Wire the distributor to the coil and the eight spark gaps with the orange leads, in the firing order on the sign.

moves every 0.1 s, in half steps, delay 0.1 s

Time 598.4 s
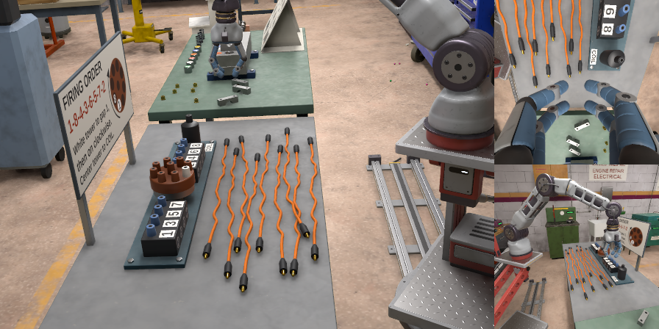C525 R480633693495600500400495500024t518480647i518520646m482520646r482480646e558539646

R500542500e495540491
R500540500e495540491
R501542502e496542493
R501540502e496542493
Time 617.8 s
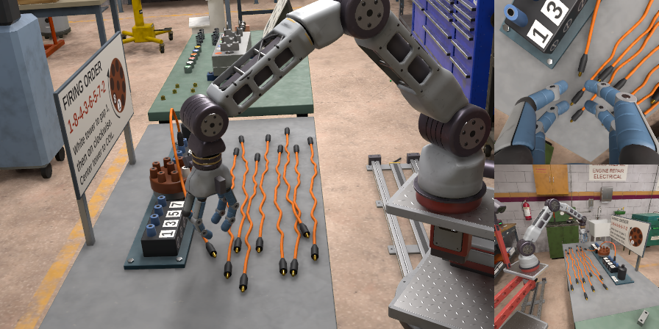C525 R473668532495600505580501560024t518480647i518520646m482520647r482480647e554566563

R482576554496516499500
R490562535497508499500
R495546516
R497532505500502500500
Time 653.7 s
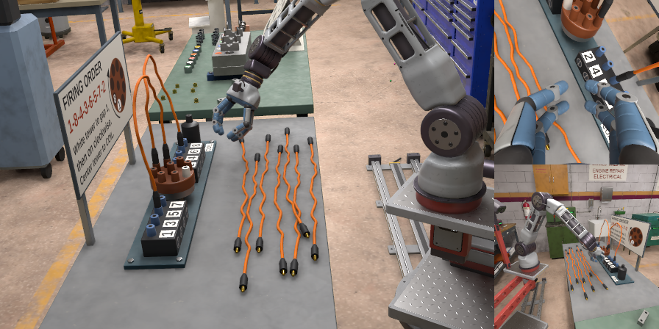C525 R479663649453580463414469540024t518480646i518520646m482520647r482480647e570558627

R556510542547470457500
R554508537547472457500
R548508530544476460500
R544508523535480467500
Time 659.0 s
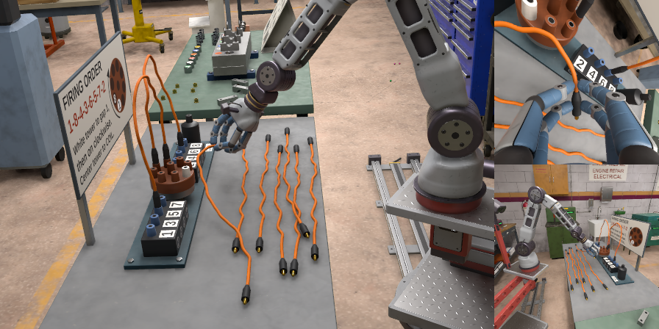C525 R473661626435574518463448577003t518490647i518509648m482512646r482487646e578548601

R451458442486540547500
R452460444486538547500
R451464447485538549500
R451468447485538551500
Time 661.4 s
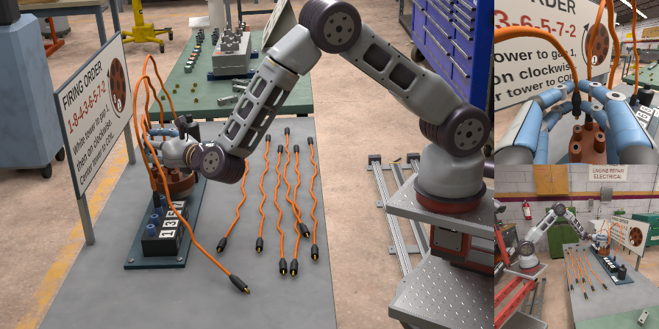C525 R434644595427502568568500573003t518490647i518509648m482512646r482487646e543574570

R495530504
R496526501503500501500
R498524501502500499500
R500522500
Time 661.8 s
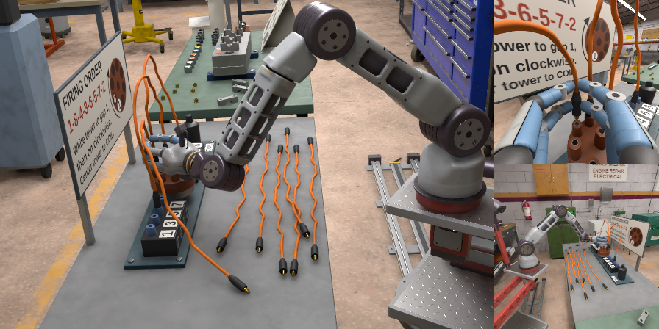C525 R434649596427500568568499573003t518490647i518509648m482512646r482487646e539578570

R500520500
R500522500
R502526499
R502532499
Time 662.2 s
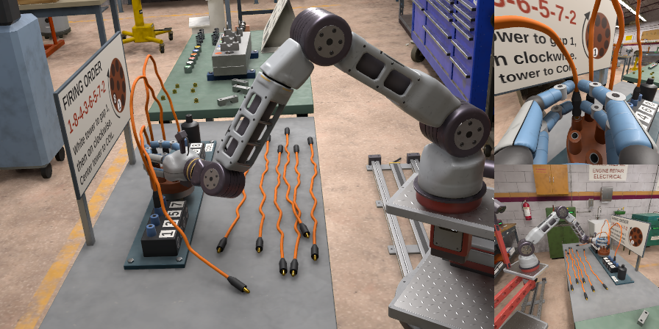C525 R434653596427499568568499573003t518490647i518509648m482512646r482487646e537581569

R502530499
R502530499
R502524499
R502526499
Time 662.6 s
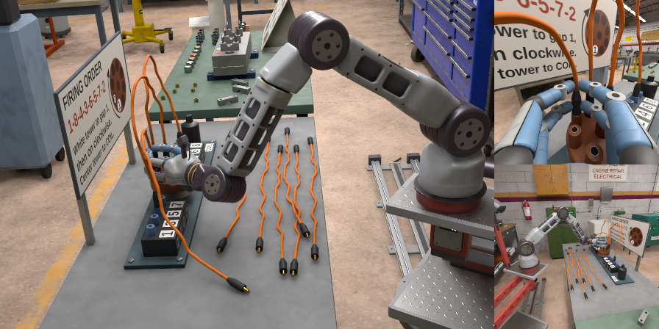C525 R434655596427498568568500573003t518490647i518509648m482512646r482487646e536582569

R500524500
R500522500
R500510500
R498498501
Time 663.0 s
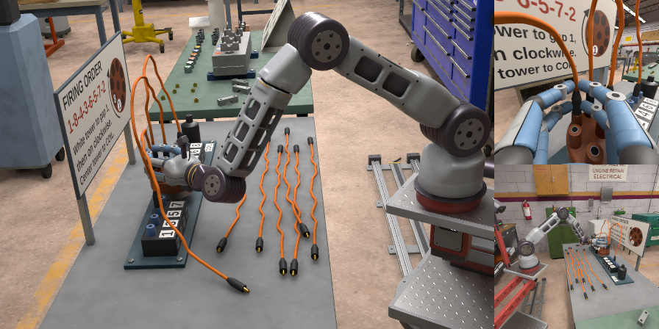C525 R434655596427498568568499573003t518490647i518509648m482512646r482487646e536583569

R498496501
R498496501
R498496501
hold
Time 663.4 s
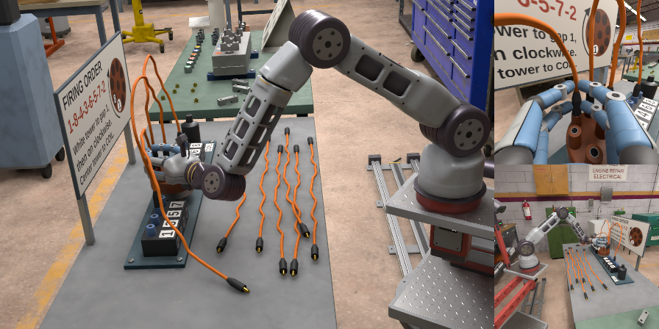C525 R434655596427500568568499573003t518490647i518509648m482512646r482487646e537581569

hold
R500498500t500524486i500465477m500468481r500531482
R500500500t500511493i500482489m500482491r500517492
Rt500495499i500503497m500501499r500500499
R504500499t500490500i500510499m500508501r500493501
R514496491499498498500t500489501i500512500m500508501r500493501
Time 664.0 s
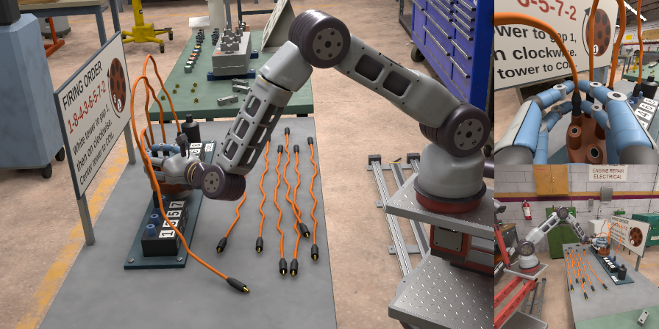C525 R434655596427500568568499573004t518490646i518510647m482513646r482486646e537581569

R527494480501494496500m500508501r500493501
R545492470501490491500t500498500i500504500m500503500r500497500
R561490463498486488500r500499500
R577486453487474481500r500501500
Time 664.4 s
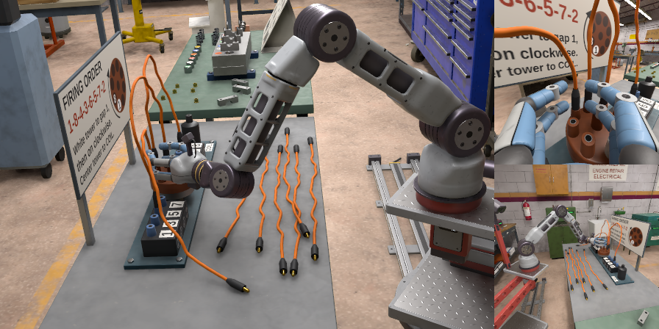C525 R439654592424502565565496576025t518479647i518521647m482521647r482479647e541577568

R586486448477464474500m500499500
R582484448467458469500
R572488444460456467500
R563488443453458467500
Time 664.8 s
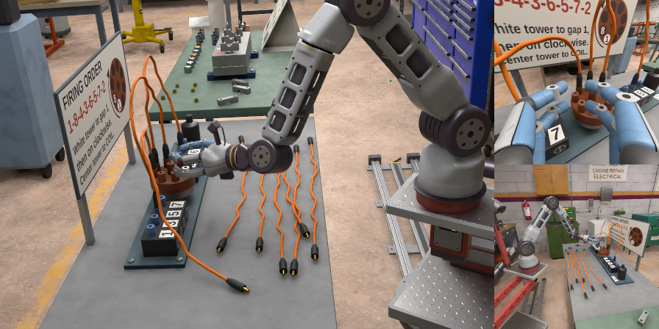C525 R455651581413523544545499589024t518480647i518520646m482520647r482479647e560559571

R557488437453460465500
R551488431454462463500
R546490424455466460500
R540492417460472454500
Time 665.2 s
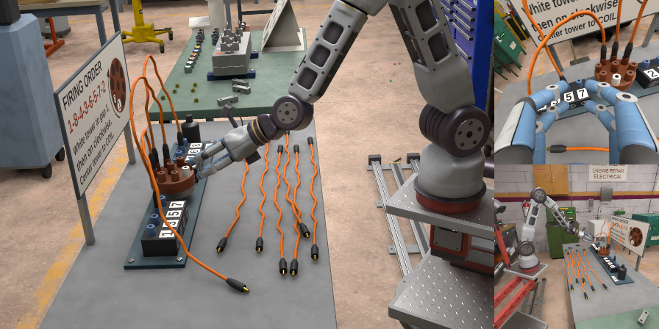C525 R468650567415552506520521596024t518480647i518520646m482520647r482480647e581547581

R534492413465478453500
R525494422474486458500
R517496437485492467500
R513498449491496472500
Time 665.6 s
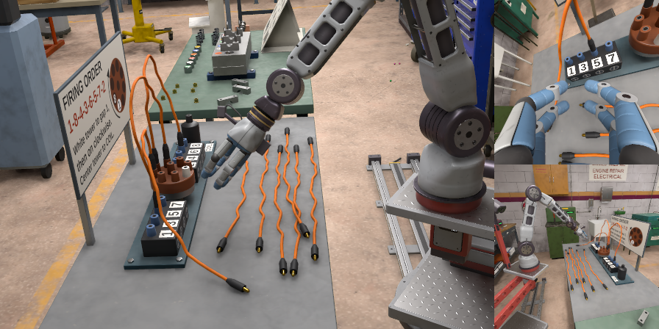C525 R477649550436574479515539591024t518480647i518520646m482520647r482480647e588544583

R511498452493498473500
R516502434495502466500
R523506410498506454500
R529512396506512449500
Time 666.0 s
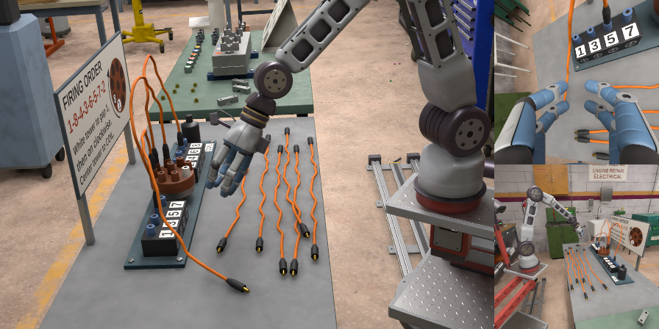C525 R480649539453585475522539589024t518480647i518520646m482520647r482480647e585545580

R531516395516518453500
R534526394523522461500
R538532393528520470500
R539538403525512479500
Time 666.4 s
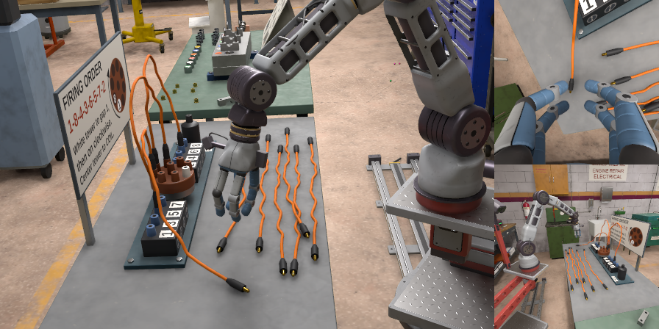C525 R488653518481597488543520588024t518480647i518520646m482520647r482480647e574552567

R536540423517504488500
R527538449510500492500
R517534469504498494500
R508522487501498496500
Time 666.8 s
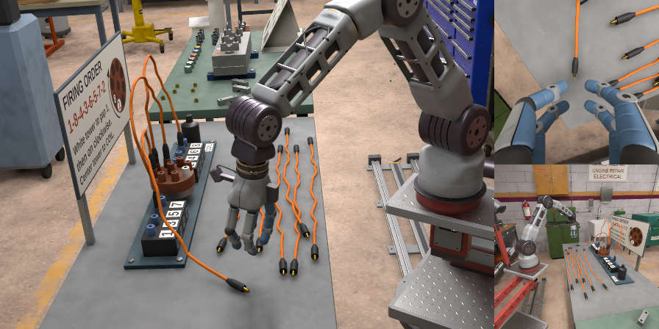C525 R495661502491600503548502587024t518480647i518520646m482520647r482480647e569560553

R503510495
hold
hold
R482518510501504502500
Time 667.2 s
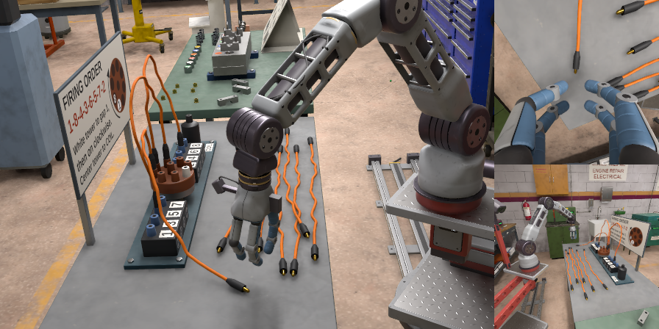C525 R497664500493600503548501588024t518480647i518520646m482520647r482480647e568562551

R465540520503510503500
R451564529503514503500
R449572532503516503500
R458572526501512504500
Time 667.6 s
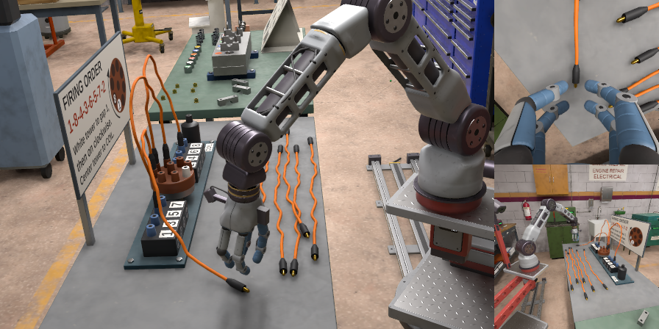C525 R489673504491599505554500584024t518480647i518520646m482520647r482480647e563565550

R472560518501508504500
R486544509
R495532504
R499520503
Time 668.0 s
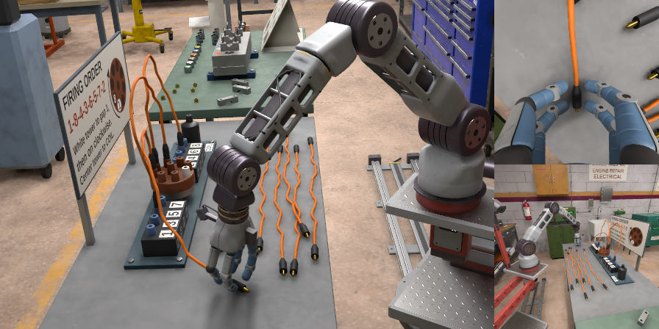C525 R484685507490599507558500581024t518480647i518520646m482520647r482480647e556572548

R500512500
R500506500
hold
hold
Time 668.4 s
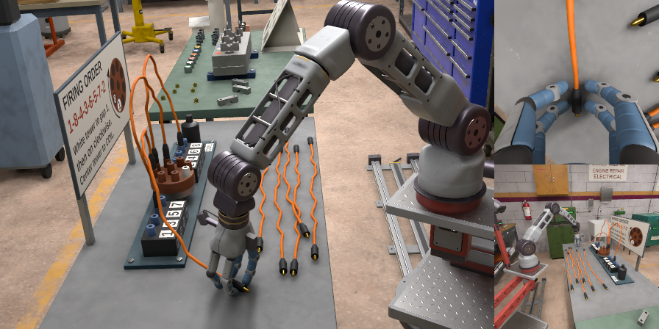C525 R484687507490599507558500581024t518480647i518520646m482520647r482480647e555573548

hold
Rt500503500i500497500m500496500r500504500
Rt500505500i500496500m500494500r500506500
Ri500496500
Rt500505500i500496500m500494500r500506500
Rt500505500i500496500m500494500r500506500
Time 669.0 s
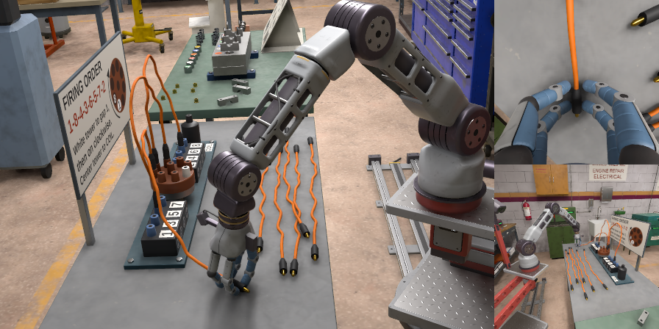C525 R484687507490599507558500581016t518485647i518517646m482515647r482484647e555573548

Rt500505500i500496500m500499499r500501499
Rt500505500i500496500
Rt500505500i500496500m500500499
Rt500505500i500496500
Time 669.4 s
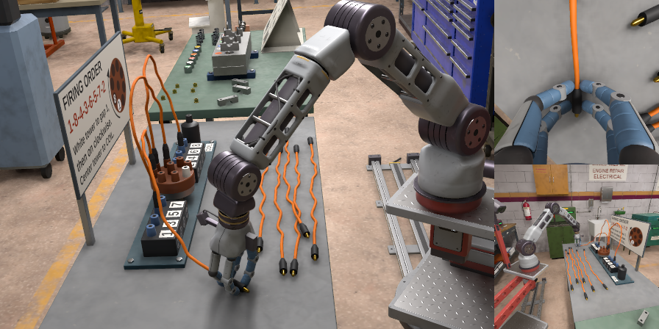C525 R484687507490599507558500581006t518490647i518513646m482515647r482484647e555573548

Rt500500499i500495500
Rt500499499i500494500
Ri500493499
Ri500493499
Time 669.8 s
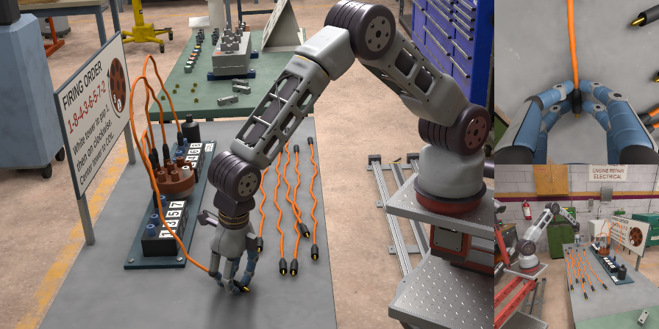C525 R484687507490599507558500581006t518488647i518510647m482515647r482484647e555573548

Rt500506498i500492497m500493498r500506498
Rt500516493i500479489m500479491r500520491
Rt500525487i500468479m500468482r500532483
R499492503t500528484i500464475m500465478r500535479
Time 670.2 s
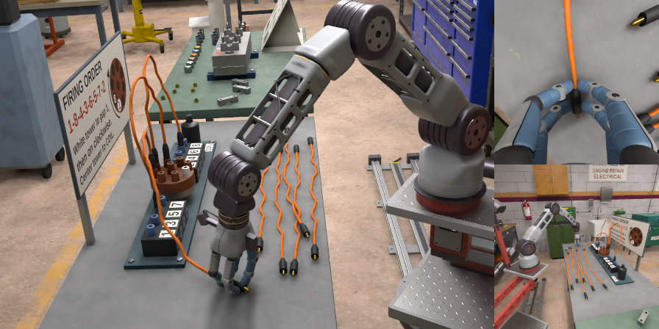C525 R484687507490599507558500581004t518488647i518508647m482513646r482486646e555573548

R496478506499502503500t500525486i500467478m500469481r500532482
R489466516494498506500t500520490i500473484m500475487r500525488
R478464530485492511500
R467464547478482522500
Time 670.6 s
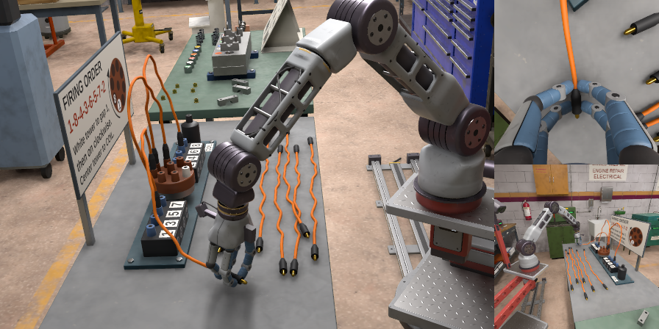C525 R482683509487599504557505582004t518489647i518508647m482513646r482486646e556571550

R459464556475472532500
R456466559478468541500t500521489i500471482m500474486r500527486
R456470559482468548500t500520490i500473484m500475488r500525488
R458470558490472554500t500521489i500471482m500474486r500527486
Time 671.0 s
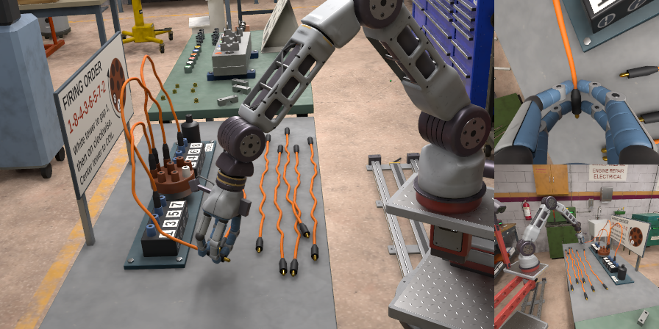C525 R473675520465592483536530588004t518489647i518508647m482513646r482486646e561561562

R454470559500480557500
R458472552507486553500i500471483
R465476541510492543500
R470480537511498534500t500520490i500473484m500475487r500525487
